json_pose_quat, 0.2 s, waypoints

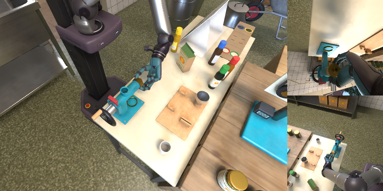R 458 -125 126, -19 -98 9, 48 -17 -86, 40, tips 15 19 124, 24 75 125, 6 74 125, -9 41 57, -21 41 52. Base. Camera 677 -454 649, -26 46 -85, 83 55 4
{"arm": {"position": [0.458, -0.125, 0.126], "rotation": [0.125, 0.237, 0.631, -0.728], "gripper": 0.040, "thumb": [0.015, 0.019, 0.124], "index": [0.024, 0.075, 0.125], "middle": [0.006, 0.074, 0.125], "ring": [-0.009, 0.041, 0.057], "little": [-0.021, 0.041, 0.052]}, "base": [0.000, 0.000, 0.000]}

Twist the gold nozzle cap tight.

{"arm": {"position": [0.458, -0.125, 0.125], "rotation": [0.288, 0.415, 0.566, -0.652], "gripper": 0.025, "thumb": [0.018, 0.050, 0.115], "index": [0.022, 0.059, 0.122], "middle": [0.006, 0.060, 0.121], "ring": [-0.010, 0.041, 0.056]}}
